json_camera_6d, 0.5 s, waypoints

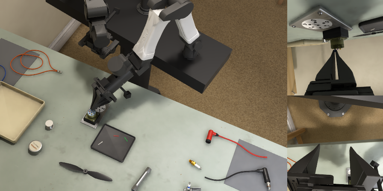R -152 -200 1474, -4 53 84, 83 49 -27, 75. L -188 46 1360, -76 65 0, 59 69 -42, 3. Camera 1225, 8 -56 -82
{"right": {"position": [-0.152, -0.200, 1.474], "rotation": [0.561, -0.687, 0.462, 0.827, 0.494, -0.270], "gripper": 0.075}, "left": {"position": [-0.188, 0.046, 1.360], "rotation": [0.278, 0.316, 0.907, 0.591, 0.688, -0.421], "gripper": 0.003}}

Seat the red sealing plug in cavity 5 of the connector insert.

{"right": {"position": [-0.152, -0.200, 1.474], "rotation": [0.561, -0.687, 0.462, 0.827, 0.494, -0.270], "gripper": 0.075}, "left": {"position": [-0.189, 0.045, 1.358], "rotation": [0.274, 0.319, 0.907, 0.591, 0.688, -0.421], "gripper": 0.009}}
